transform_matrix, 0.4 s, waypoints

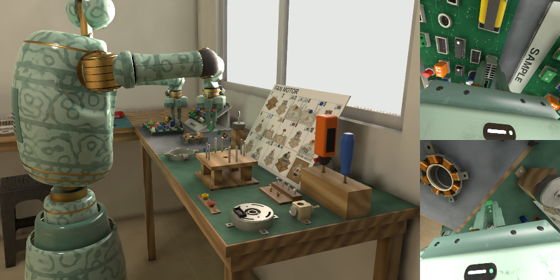R 564 -43 94, -1 0 -100, 68 -73 -1, 13. L 590 363 47, 0 1 -100, 99 -17 0, 19. Base. Camera -147 -1291 389, 48 85 -24, 87 -49 -1
right matrix: 0.730 0.683 -0.007 0.564 0.683 -0.730 0.004 -0.043 -0.002 -0.008 -1.000 0.094; gripper: 0.013
left matrix: 0.168 0.986 0.001 0.590 0.986 -0.168 0.010 0.363 0.010 -0.001 -1.000 0.047; gripper: 0.019
base: 0.000 0.000 0.000

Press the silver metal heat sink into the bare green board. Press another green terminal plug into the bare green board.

right matrix: 0.730 0.683 -0.007 0.565 0.683 -0.730 0.004 -0.044 -0.002 -0.008 -1.000 0.094; gripper: 0.000
left matrix: 0.157 0.988 -0.002 0.591 0.988 -0.157 0.008 0.363 0.007 -0.003 -1.000 0.051; gripper: 0.032
